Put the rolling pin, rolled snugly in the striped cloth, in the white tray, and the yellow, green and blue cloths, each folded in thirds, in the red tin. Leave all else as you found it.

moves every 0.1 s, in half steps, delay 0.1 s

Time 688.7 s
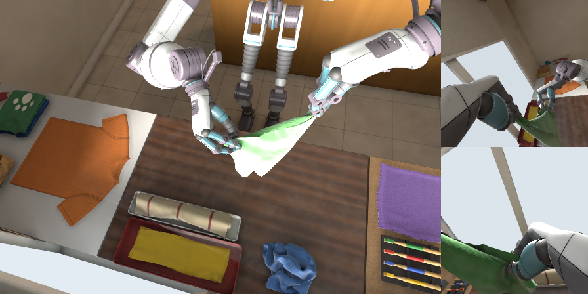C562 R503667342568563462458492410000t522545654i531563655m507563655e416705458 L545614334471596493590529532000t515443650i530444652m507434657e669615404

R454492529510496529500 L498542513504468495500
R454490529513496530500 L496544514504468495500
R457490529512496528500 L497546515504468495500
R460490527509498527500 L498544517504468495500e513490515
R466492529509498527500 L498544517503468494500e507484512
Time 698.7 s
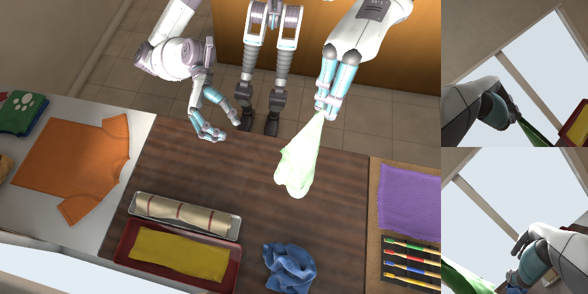C562 R499662352570526434431500427034t521531654i530585655m506586654e416719474 L541597322484590460552542574000t515443650i530445652m507433657e664598406

hold
hold
hold
hold
hold
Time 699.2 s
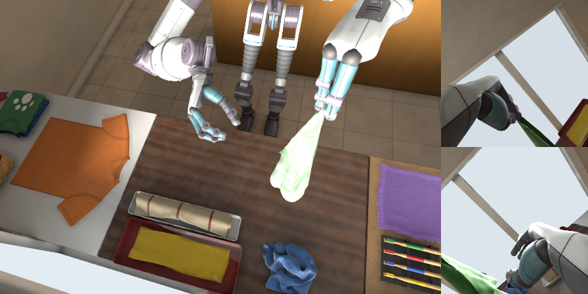C562 R499662352570526434431500427034t521531654i530585655m506586654e416719474 L541597322484590460552542574000t515443650i530445652m507433657e664598407

hold
R515504503499506498500t500502500i500498500m500498500
R534510506497512499500t500504499m500499500e539528484
R552514509496516498500t501510498i500494499m500497500e562540476
R558512508494520497500t500501500i500499500m500500501e575546473
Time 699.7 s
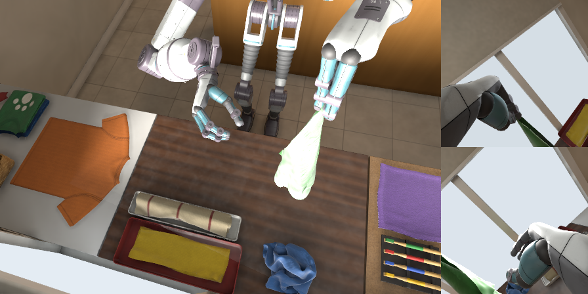C562 R504663352566524429427500432028t522535653i530583654m506584654e423723471 L541597322484590460552542574000t515443650i530445652m507433657e664598407

R562514508495522496500m500499500
R561514506495522496500
R558512504495518496500t500498500
R554512501494518497500e577532477
R550510499495516499500t500499500
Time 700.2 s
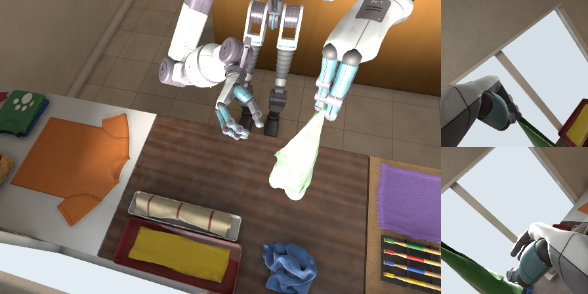C562 R516666353555519418417500444029t521533653i530583655m506583654e440733466 L541597322484590460552542574000t515443650i530445652m507433657e664598406

R549508497496516498500
R547508494496514498500e566516478
R545508495496514498500e545500474
R536506495496512498500e522488474
R526504497499508498500e511486475
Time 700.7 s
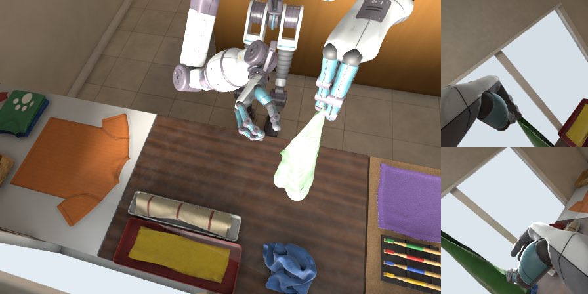C562 R528668352543514411410500457030t521533653i530583655m506583654e457736458 L541597322484590460552542574000t515443650i530445652m507433657e664598407

R513504499500504500500e505492485
R504502500e500498493
Re499498498
hold
hold
hold
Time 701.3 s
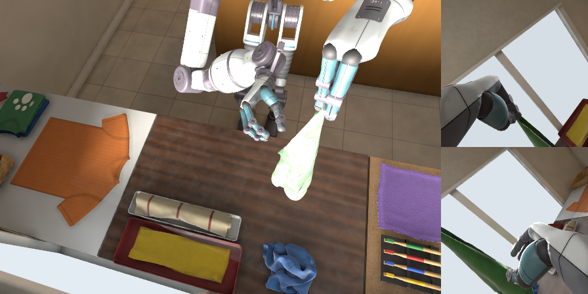C562 R530668352541514410409500458030t521533653i530583655m506583654e457735456 L541597322484590460552542574000t515443650i530445652m507433657e664598407

hold
hold
hold
hold
hold
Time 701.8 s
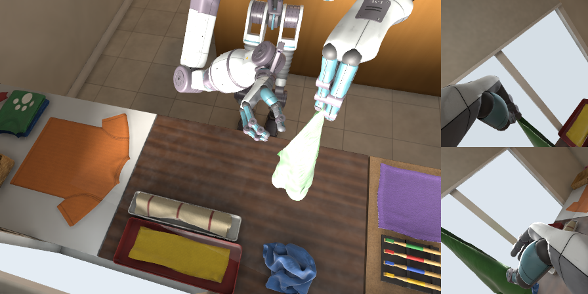C562 R530668352541514410409500458030t521533653i530583655m506583654e457735456 L541597322484590460552542574000t515443650i530445652m507433657e664598407

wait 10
R505502493500504500500t500501500
R511502487500510500500t500506499i500497499m500499500
R517502481500514500500t500501500i500499500
R520502482500514500500t500504500i500498500
R518504478500516500500t501509498i500494499m500497499e540494477
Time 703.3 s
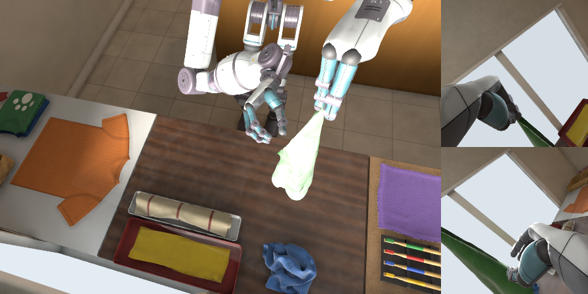C562 R531669349535514407406500465026t521536653i530581654m506582654e462735454 L541597322484590460552542574000t515443650i530445652m507433657e664598406

R516502479500516500500t500501500i500499500m500499500e539492475
R511500480500514500500t500496500i500502500
R510502481500512500500t499494501i500504501
R507500480500510500500
R504498479500508500500
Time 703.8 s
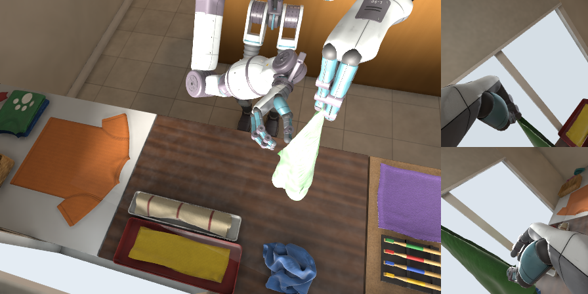C562 R534669343523514404403500477026t521535653i530581655m506581654e473734448 L541597322484590460552542574000t515443650i530445652m507433657e664598407

R501500478500508500500
R500500479500508500500
R501502481500508500500
R502500483500508500500e511490487
R501500486
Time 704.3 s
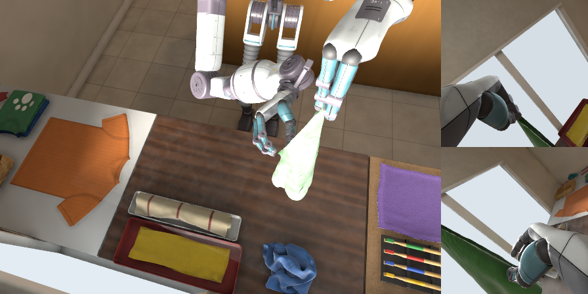C562 R534669338517514403402500483026t521535653i530582655m506581654e477733446 L541597322484590460552542574000t515443650i530445652m507433657e664598407

R500498488500504500500
R499500494
hold
hold
hold
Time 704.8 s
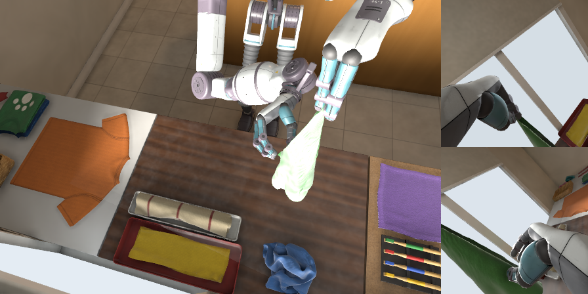C562 R534669336515514402401500485026t521535653i530582655m506581654e478731444 L541597322484590460552542574000t515443650i530445652m507433657e664598407

hold
hold
hold
hold
hold
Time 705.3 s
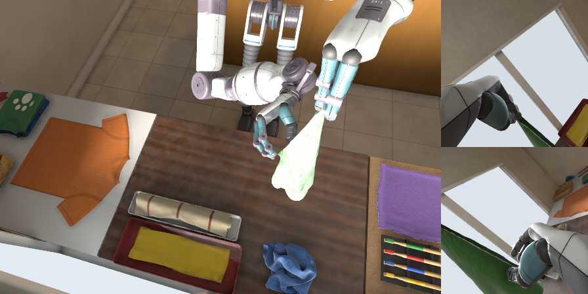C562 R534669336515514402401500485026t521535653i530582655m506581654e478731444 L541597322484590460552542574000t515443650i530445652m507433657e664598407

hold
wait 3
R502502503
R502504508
R504506511
R503504512
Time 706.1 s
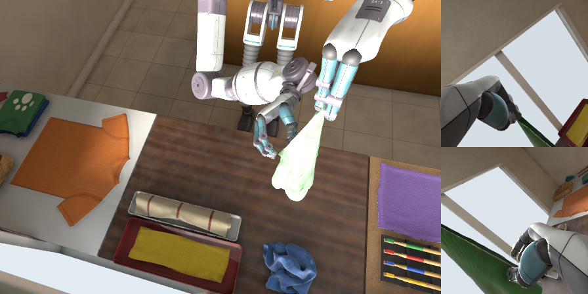C562 R535670337515514402401500485026t521535653i530582655m506581654e478732444 L541597322484590460552542574000t515443650i530445652m507433657e664598407

R503504512
R502504511
hold
hold
hold
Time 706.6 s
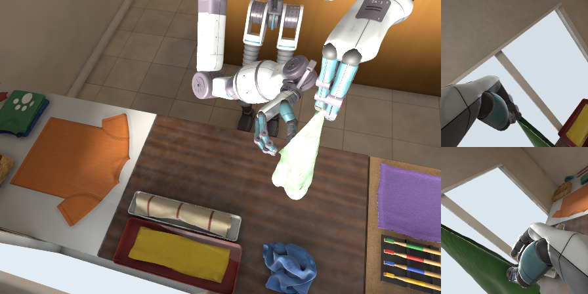C562 R535670340515514402401500485026t521535653i530582655m506581654e479733446 L541597322484590460552542574000t515443650i530445652m507433657e664598407

hold
hold
hold
hold
hold
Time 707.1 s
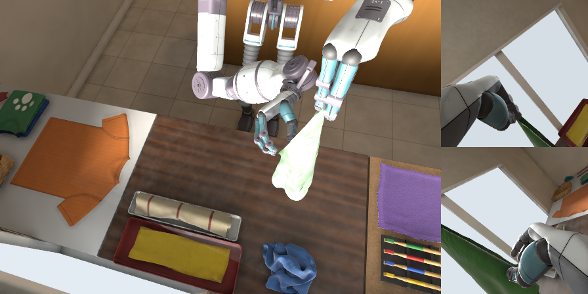C562 R535670340515514402401500485026t521535653i530582655m506581654e479733446 L541597322484590460552542574000t515443650i530445652m507433657e664598407

Rt500501500i500499500
Rt500504500i500495500m500496500
Rt500505500i500495500
Ri500494500m500495500
Rt500503500i500494500m500495500
Rt500503500i500494500m500495500
Rt500503500i500494500m500495500
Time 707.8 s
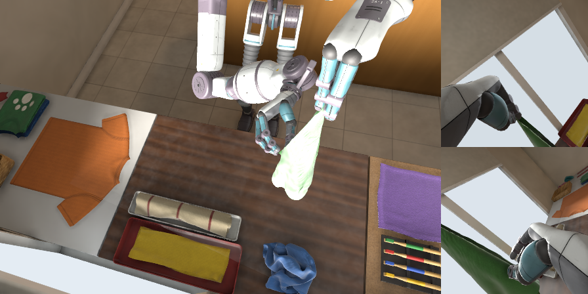C562 R535670340515514402401500485012t521541653i530573655m506574654e479733446 L541597322484590460552542574000t515443650i530445652m507433657e664598407

Rt500503500i500494500m500495500
Rt500503500i500494500m500495500
Rt500504500m500495500
Rt500504500i500493499m500495500
Rt500504500m500495500
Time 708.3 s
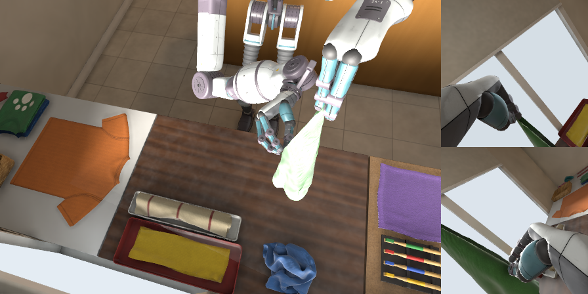C562 R535670340515514402401500485000t522546653i530565655m506566655e479733446 L541597322484590460552542574000t515443650i530445652m507433657e664598407

Rt500504500m500495500
Rt500505500m500496500
Rt500505500m500497500
Rt500506500
Rt500507499
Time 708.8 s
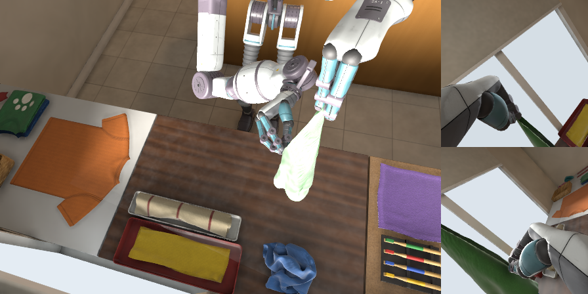C562 R535670340515514402401500485000t521549654i530563655m506561655e479733446 L541597322484590460552542574000t515443650i530445652m507433657e664598407

Rt501511496i500492497m500497498
Rt502522491i499484493m501493496
Rt504531486i498477490m501490494
Rm501491495
hold
hold
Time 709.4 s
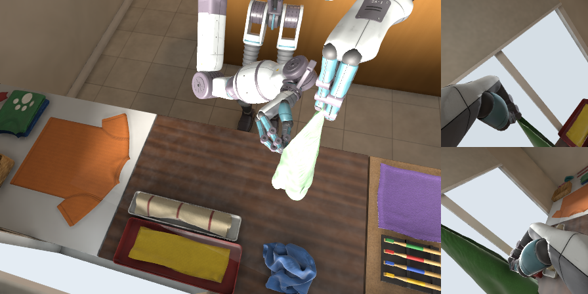C562 R535670340515514402401500485000t521552653i531562655m506558653e479733446 L541597322484590460552542574000t515443650i530445652m507433657e664598407

hold
hold
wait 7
R498502501500502500500t504528488i498480491m501493497
R498502501500504500500t503517493i498491496m500501499
R497502502500504500500t502496499i500507500m500512501
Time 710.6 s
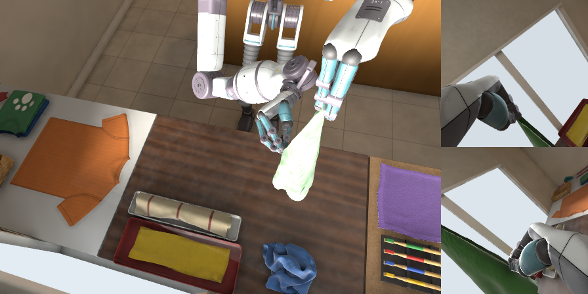C562 R535671340514514402401500486000t520552653i529562655m506558654e479733446 L541597322484590460552542574000t515443650i530445652m507433657e664598407

R496500500500506500500t501483500i501516500m500517501
R494502501500506500500t501482501i500516500m499520503e500498496
R494502501500506500500t500487501i500513500m500513501
R494502501500506500500
R497500499
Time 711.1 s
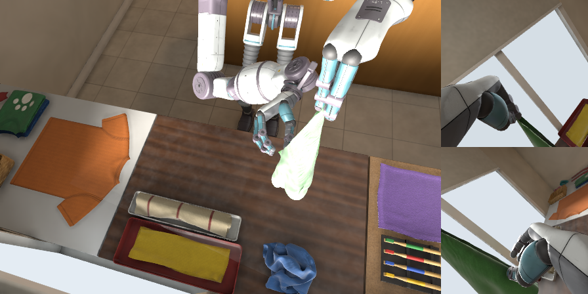C562 R533671340509514401400500491025t521535653i530581655m505581655e480733445 L541597322484590460552542574000t515443650i530445652m507433657e664598407

R498500497
R499500494
R497502488
R496502481
R494500478
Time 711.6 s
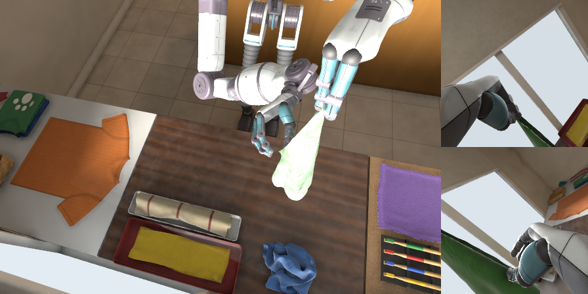C562 R532671338508514401400500492026t521535653i530581655m505581655e480732445 L541597322484590460552542574000t515443650i530445652m507433657e664598407

R495500475e497490490
R495500475e496490489
R493500476e497490490
R495500480
R496500486
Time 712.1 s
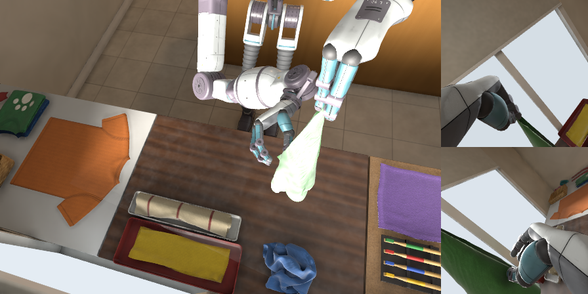C562 R531671332508514401400500492026t521535653i530581655m505581655e480731443 L541597322484590460552542574000t515443650i530445652m507433657e664599406

R498502492
hold
R500500500
hold
hold
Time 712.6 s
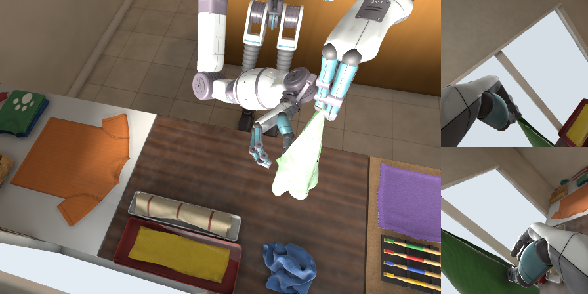C562 R531671331508514401400500492026t521535653i530581655m505581655e480730442 L541597322484590460552542574000t515443650i530445652m507433657e664598407

hold
hold
hold
hold
hold
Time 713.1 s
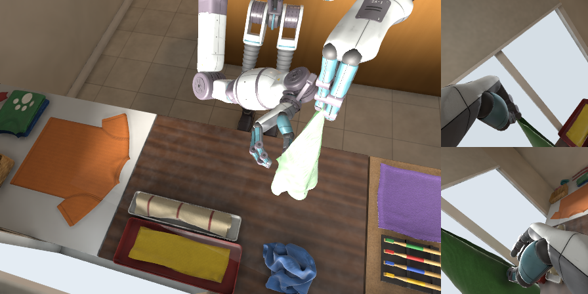C562 R531671331508514401400500492026t521535653i530581655m505581655e480730442 L541597322484590460552542574000t515443650i530445652m507433657e664598407

hold
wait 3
R497500495
R495500491
R493500488
R493502488
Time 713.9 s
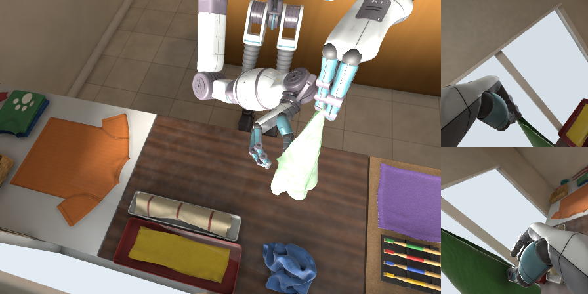C562 R530671330508514401400500492026t521535653i530581655m505581655e480730442 L541597322484590460552542574000t515443650i530445652m507433657e664598407

R493502492
R494500497
R489500502
R483500503e485500502
R478500506e480500505
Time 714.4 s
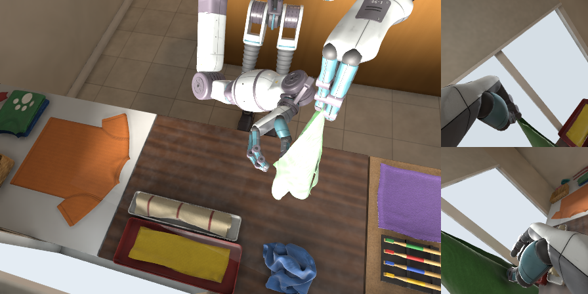C562 R529672328508514401400500492026t521535653i530581655m505581655e479730442 L541597322484590460552542574000t515443650i530445652m507433657e664598407

R476498507e478500506
R474500508
R476502507
R480500505
R486500504
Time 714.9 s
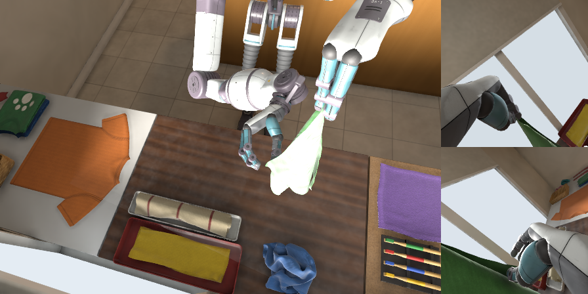C562 R522672330509514401400500491026t521535653i530581655m505581655e473731445 L541597322484590460552542574000t515443650i530445652m507433657e664598407

R492500502
hold
hold
hold
hold
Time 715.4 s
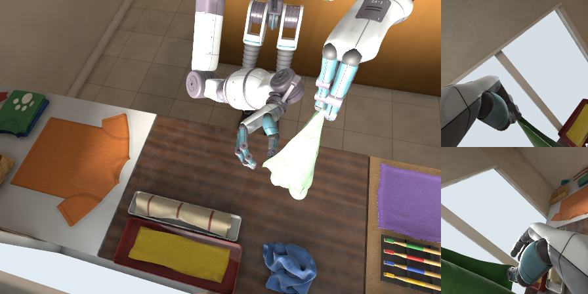C562 R521672331508514401400500492026t521535653i530581655m505581655e472731445 L541597322484590460552542574000t515443650i530445652m507433657e664598407

hold
hold
hold
hold
hold
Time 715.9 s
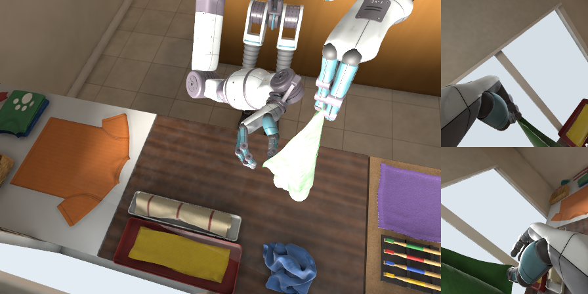C562 R521672331508514401400500492026t521535653i530581655m505581655e472731445 L541597322484590460552542574000t515443650i530445652m507433657e664598407

hold
hold
hold
hold
hold
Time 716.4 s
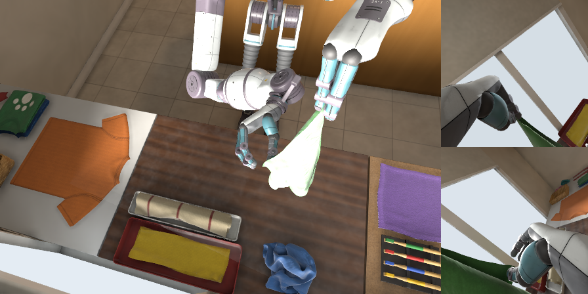C562 R521672331508514401400500492026t521535653i530581655m505581655e472731445 L541597322484590460552542574000t515443650i530445652m507433657e664598407

hold
hold
hold
hold
hold
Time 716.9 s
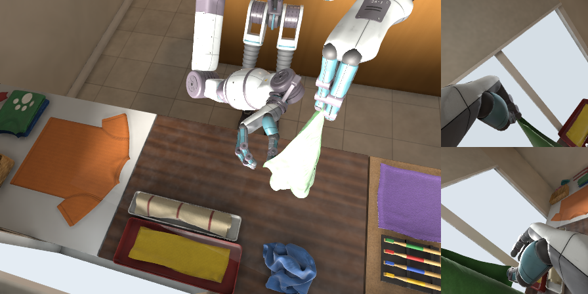C562 R521672331508514401400500492026t521535653i530581655m505581655e472731445 L541597322484590460552542574000t515443650i530445652m507433657e664598407

hold
hold
hold
hold
hold
